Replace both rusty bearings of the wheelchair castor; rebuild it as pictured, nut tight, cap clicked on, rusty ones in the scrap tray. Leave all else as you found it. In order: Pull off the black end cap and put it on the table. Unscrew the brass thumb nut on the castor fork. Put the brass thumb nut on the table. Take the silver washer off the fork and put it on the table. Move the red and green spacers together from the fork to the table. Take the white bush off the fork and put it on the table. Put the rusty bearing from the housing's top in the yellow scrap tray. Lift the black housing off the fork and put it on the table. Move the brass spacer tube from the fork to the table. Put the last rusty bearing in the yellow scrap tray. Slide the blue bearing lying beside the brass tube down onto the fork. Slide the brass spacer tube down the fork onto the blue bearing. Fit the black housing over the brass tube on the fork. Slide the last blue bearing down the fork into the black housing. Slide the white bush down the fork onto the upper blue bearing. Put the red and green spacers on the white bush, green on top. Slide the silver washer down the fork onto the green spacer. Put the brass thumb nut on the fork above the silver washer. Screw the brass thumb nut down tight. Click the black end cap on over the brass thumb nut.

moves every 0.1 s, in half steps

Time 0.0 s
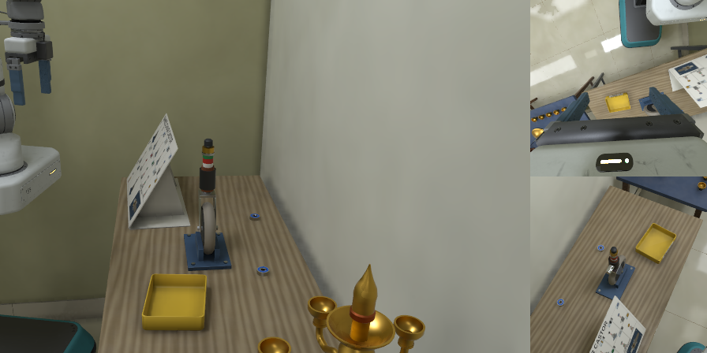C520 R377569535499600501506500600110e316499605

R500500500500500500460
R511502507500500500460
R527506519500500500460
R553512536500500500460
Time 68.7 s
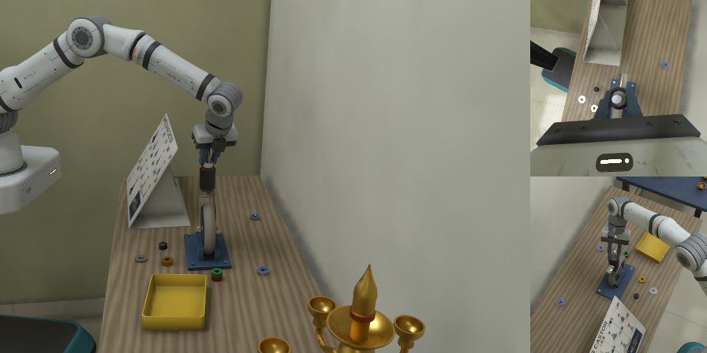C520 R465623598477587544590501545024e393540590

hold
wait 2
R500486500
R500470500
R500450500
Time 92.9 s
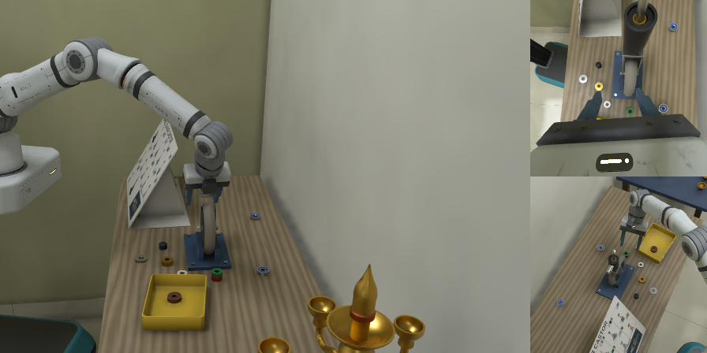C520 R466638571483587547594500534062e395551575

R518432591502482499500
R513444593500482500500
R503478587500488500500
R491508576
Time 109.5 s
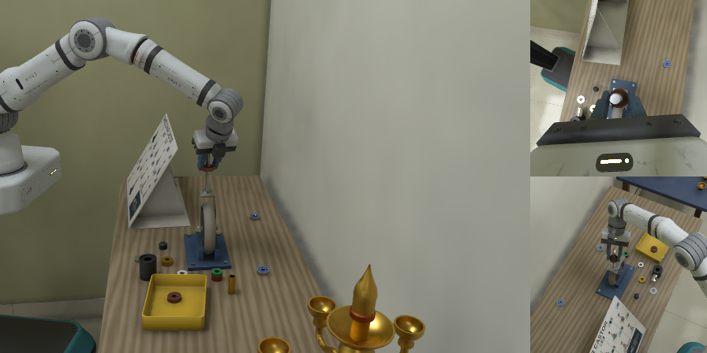C520 R465626598477586544589501545033e394541590

R499444498
R499444498
R499442498
R499442498
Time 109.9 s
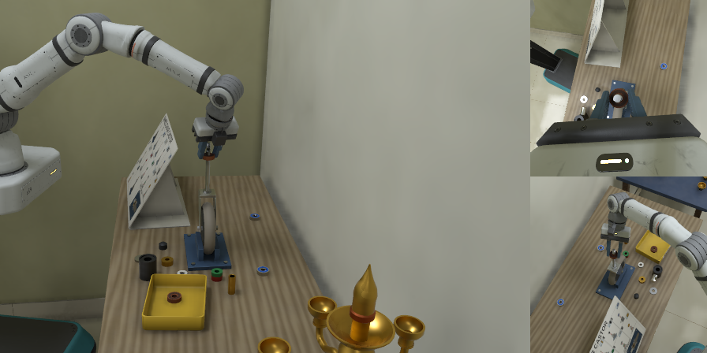C520 R466617598477586545589501545033e392538590

R499444498
R499446498
R499446498
R499446498
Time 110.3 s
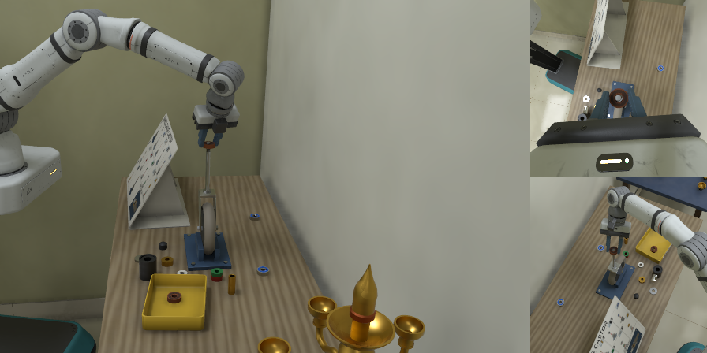C520 R466608598477586545589501545033e390536591

R499446498
R499446498
R497456490
R496476482500502500500
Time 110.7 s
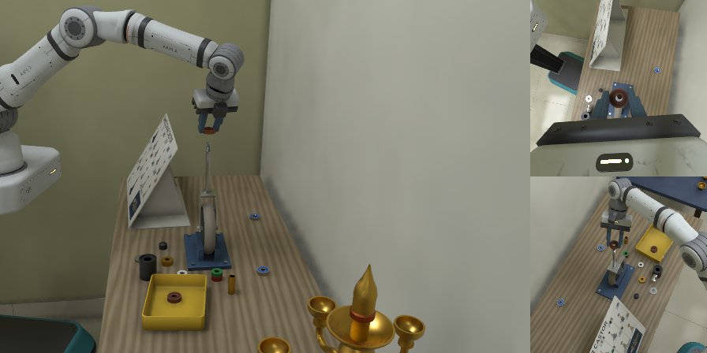C520 R466598597478586545589500545033e389535591

R492496461500506500500
R489518438500512500500
R491542419500514500500
R491558413500514500500
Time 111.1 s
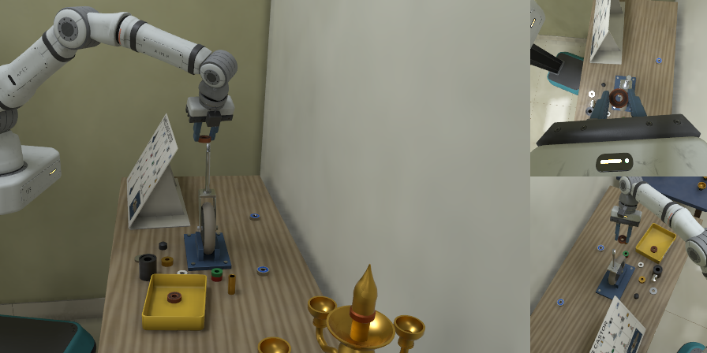C520 R464602586481586547592500539033e387535585

R491566413500516500500
R489570413500520500500
R490574415498522501500
R492572416498524501500
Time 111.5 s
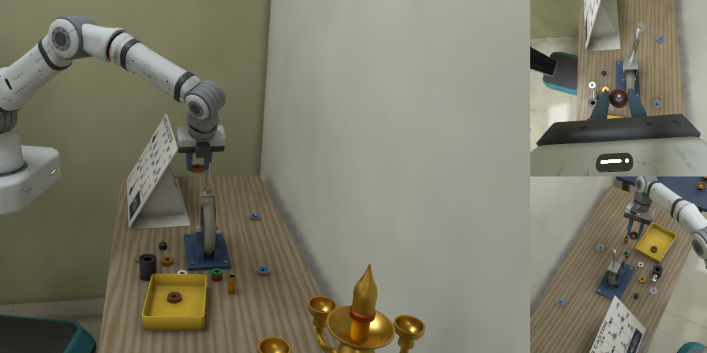C520 R462616569487586549597500526033e387539575

R491574419500524500500
R491574419500522500500
R491576419500520500500
R491576419498520501500
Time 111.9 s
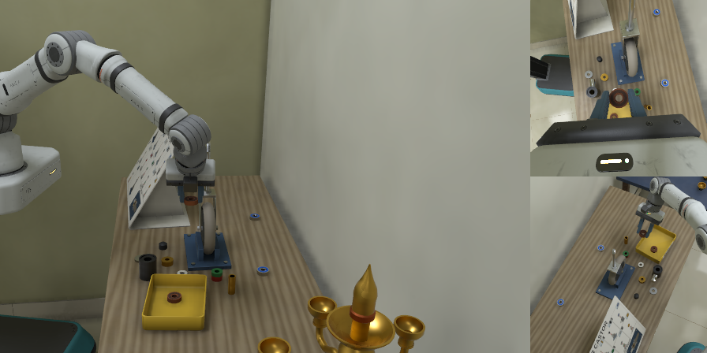C520 R460633550495586551600500509033e388547565

R491576419497520499500
R491576419499520498500
R492576421500518500500
R494576420500520500500
